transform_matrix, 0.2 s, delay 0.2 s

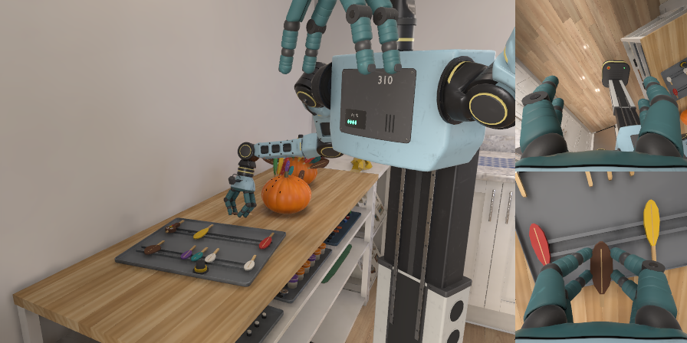R 127 -586 92, 29 11 -95, 46 -89 4, 22, tips 19 -18 130, 19 20 130, -19 21 131, -19 -20 131. L 449 239 595, 0 0 -100, 0 -100 0, 112, tips 19 66 131, 19 -66 131, -19 -66 131, -19 66 131. Base. Camera 762 583 587, -51 -82 -25, -85 53 -1
right matrix: 0.838 0.460 0.292 0.127 0.449 -0.887 0.109 -0.586 0.310 0.040 -0.950 0.092; gripper: 0.022; thumb: 0.019 -0.018 0.130; index: 0.019 0.020 0.130; middle: -0.019 0.021 0.131; ring: -0.019 -0.020 0.131
left matrix: 1.000 0.001 -0.002 0.449 0.001 -1.000 -0.001 0.239 -0.002 0.001 -1.000 0.595; gripper: 0.112; thumb: 0.019 0.066 0.131; index: 0.019 -0.066 0.131; middle: -0.019 -0.066 0.131; ring: -0.019 0.066 0.131
base: 0.000 0.000 0.000

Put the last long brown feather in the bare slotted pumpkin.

right matrix: 0.675 0.072 0.734 0.060 0.423 -0.853 -0.306 -0.657 0.604 0.517 -0.606 0.132; gripper: 0.005; thumb: 0.018 -0.001 0.123; index: 0.019 -0.010 0.116; middle: -0.019 -0.010 0.116; ring: -0.019 0.011 0.116
left matrix: 1.000 0.001 -0.002 0.448 0.001 -1.000 0.000 0.238 -0.002 0.000 -1.000 0.595
